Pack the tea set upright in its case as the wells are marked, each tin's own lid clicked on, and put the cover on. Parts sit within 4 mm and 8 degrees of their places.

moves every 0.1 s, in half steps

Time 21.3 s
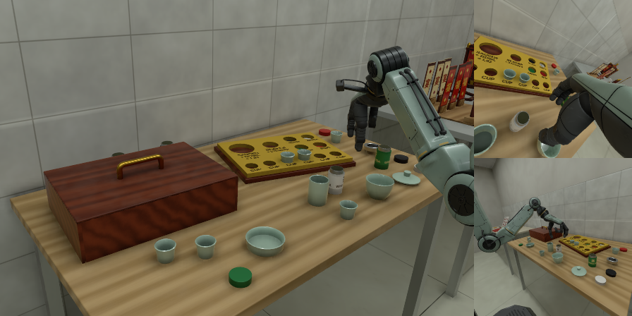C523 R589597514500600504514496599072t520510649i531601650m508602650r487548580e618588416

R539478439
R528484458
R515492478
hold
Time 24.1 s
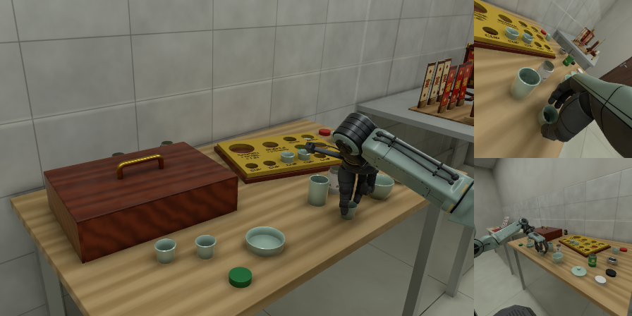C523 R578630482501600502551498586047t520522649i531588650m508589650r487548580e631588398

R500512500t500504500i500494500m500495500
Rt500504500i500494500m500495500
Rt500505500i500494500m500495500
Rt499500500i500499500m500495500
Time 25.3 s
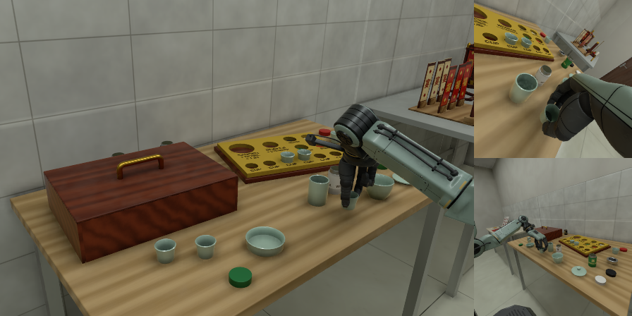C523 R578623484501600502551498586036t519526648i531581650m508582649r487548573e629589400

R497424562500492500500
R498442580500490500500r500501497
R497458594501490498500
R496472602501490498500r500501497
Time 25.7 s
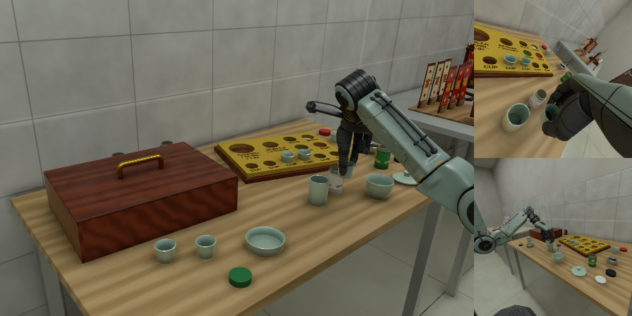C523 R578609500501600502545498589036t519526649i531581650m508582649r487549570e618589411

R496486604500488500500
R498494606500488500500
R496500604503488500500r499502499
R496504604503488500500
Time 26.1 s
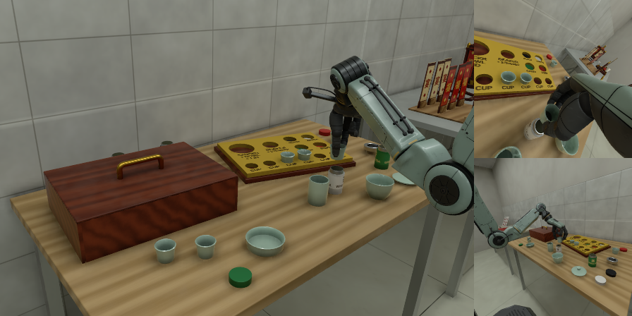C523 R577607524501600501536498593036t520526649i531581650m508582649r487551568e610586426

R496508604503490500500
R495510606503490500500
R495516603502488501500
R496524602502490501500
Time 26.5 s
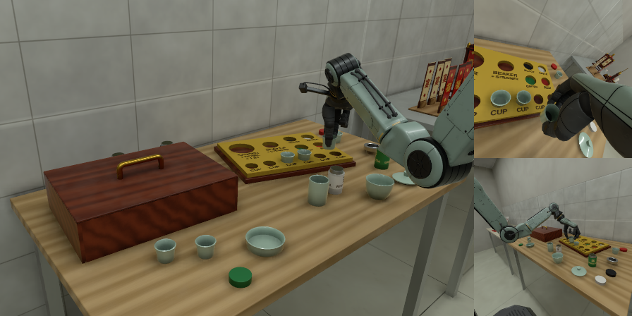C523 R576609547501600501528499596036t520526649i531581650m508582649r486552567e605581442

R495538596504492501500
R495548583504494501500
R497550552
R495546522502498501500
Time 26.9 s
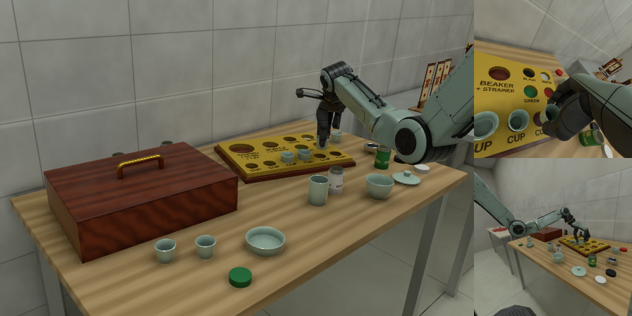C523 R576618565501600502524498597036t520526649i531581650m508582649r486552567e603575454

R498530503
hold
R498502499
hold
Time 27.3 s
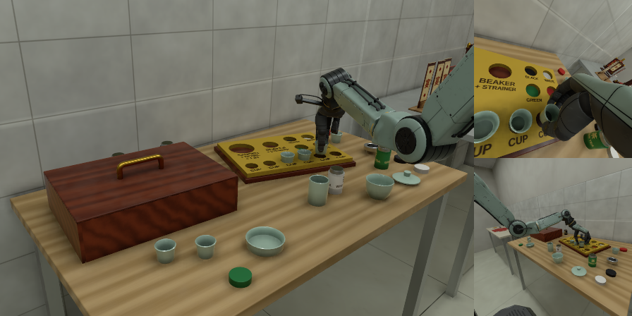C523 R575622565501600502523498597036t520526649i531581650m508582649r486552567e603575454

hold
hold
hold
R500504497
R498510496500500503500
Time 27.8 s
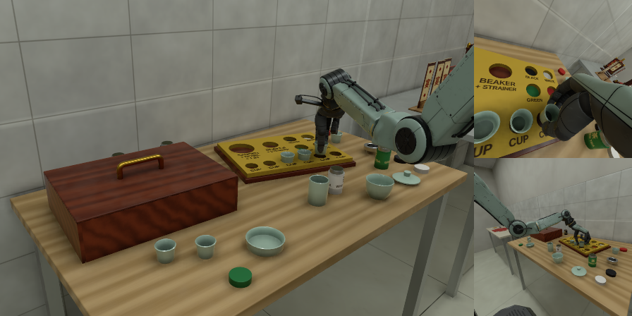C523 R575622565501600502523498597036t520526649i531581650m508582649r486552567e603575454

R500520497
R500528500
R500524500
R500514500
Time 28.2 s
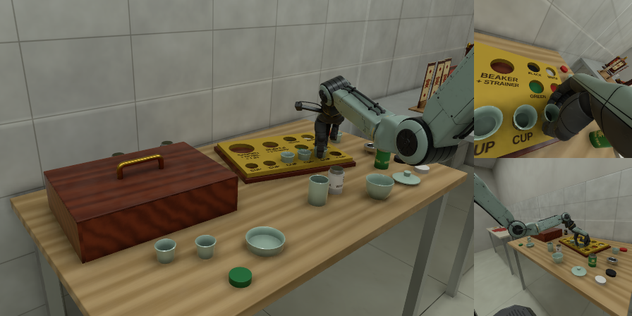C523 R575627565499600502523498597036t520526649i531581650m508582649r486552567e604575453

R500506500
hold
hold
Rt501507499i500496499m500497499
R500502500500502500500t500499500i500499500m500499500
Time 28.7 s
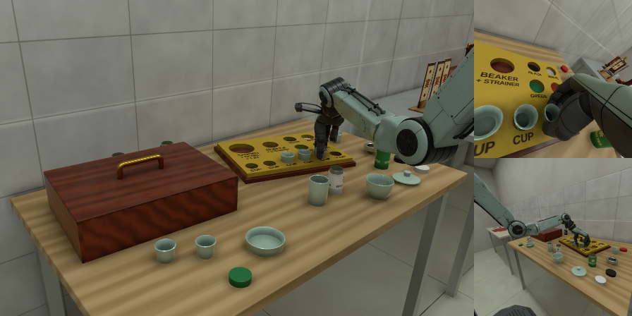C523 R575628565499600502523498597036t520526649i531581650m508582649r486552567e604575453

Ri500501500m500501500
hold
R498502499500498500500t500499500i500501500m500501500
Ri500502500m500502500
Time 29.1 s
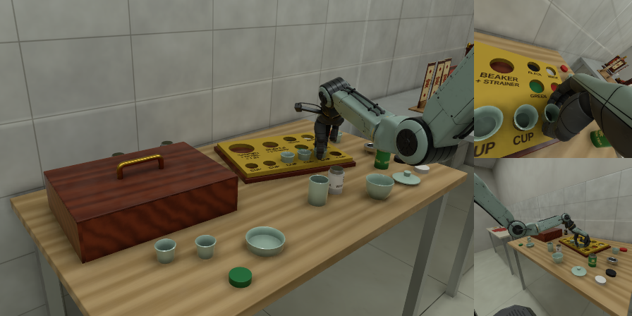C523 R575628565499600502524498597039t519525649i531583650m508584649r486552567e604575453

Rt500495500i500506500m500506500r500500501
R500498500t500490500i500511500m500510500r500498505
R501480498t500486500i500512500m500511500r500499506
R500456497t500487500i500512500m500511500r500499506
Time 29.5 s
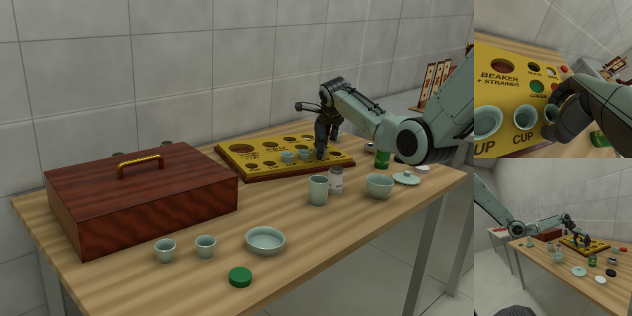C523 R575626565499600502523498597058t519516649i531593650m508593649r486551572e604576453

R498432486t500493500i500509500m500509500r501499506
R499418469t500498500r501498505
R499418450t500501500r501498504
R497424436498500499500
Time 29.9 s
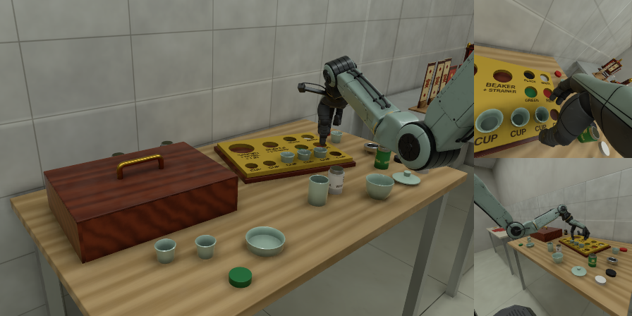C523 R575610558499600503524497597073t519510649i531601650m509602649r487549578e604577449

R496428431
R498434432r500500501
R498448448
R500466464
